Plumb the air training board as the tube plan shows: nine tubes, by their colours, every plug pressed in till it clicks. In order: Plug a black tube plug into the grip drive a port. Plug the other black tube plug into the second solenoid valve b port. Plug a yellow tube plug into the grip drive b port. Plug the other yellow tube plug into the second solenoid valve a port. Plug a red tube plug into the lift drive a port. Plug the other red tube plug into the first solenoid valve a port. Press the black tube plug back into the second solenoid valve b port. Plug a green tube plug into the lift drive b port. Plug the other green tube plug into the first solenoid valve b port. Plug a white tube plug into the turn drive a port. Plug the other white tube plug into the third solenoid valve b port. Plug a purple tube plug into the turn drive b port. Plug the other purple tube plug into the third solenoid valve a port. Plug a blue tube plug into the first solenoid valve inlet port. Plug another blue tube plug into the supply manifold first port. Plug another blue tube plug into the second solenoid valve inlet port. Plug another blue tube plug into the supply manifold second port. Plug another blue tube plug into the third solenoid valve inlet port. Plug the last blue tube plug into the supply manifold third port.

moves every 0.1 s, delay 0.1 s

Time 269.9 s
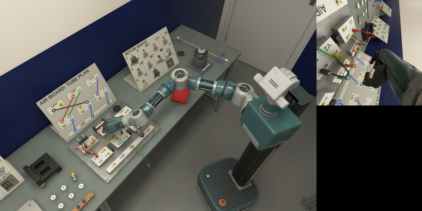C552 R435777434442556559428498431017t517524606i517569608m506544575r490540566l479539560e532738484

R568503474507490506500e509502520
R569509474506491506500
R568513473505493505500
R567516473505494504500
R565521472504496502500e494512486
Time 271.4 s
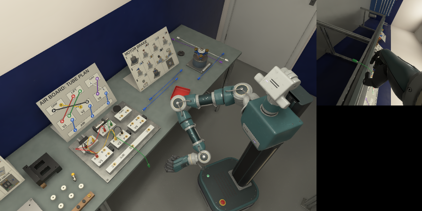C552 R515823400425541553442500418017t517524606i517569608m506544575r490540566l479539560e534768465

R506536496
R504519498
R502507499
hold
hold
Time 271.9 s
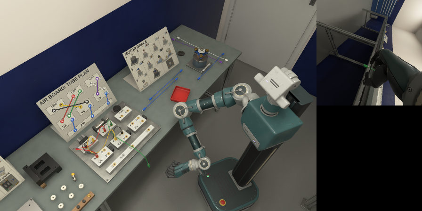C552 R517837399425541553442500418017t517524606i517569608m506544575r490540566l479539560e538777460

hold
hold
R500500500
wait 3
R487500501499500497500
R472502502498500494500
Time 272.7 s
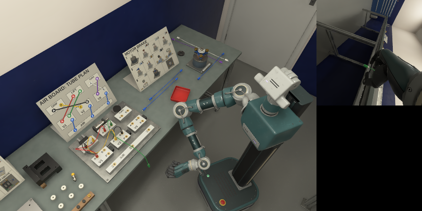C552 R516837399425541552443500418017t517524606i517569608m506544575r490540566l479539560e538777461

R457503503497500492500e492481515
R452503502496500490500e492480514
R452503504495500490500e494482514
R458504507496500492500
R469503509498500495500
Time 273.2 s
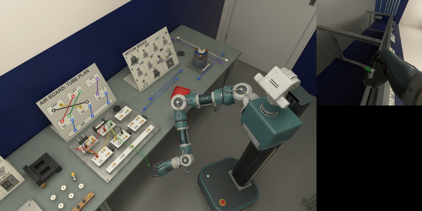C552 R494840400433555550442504418017t517524606i517569608m506544575r490540566l479539560e535769467

R479503510
R486502509
R490501507
R495501504
hold
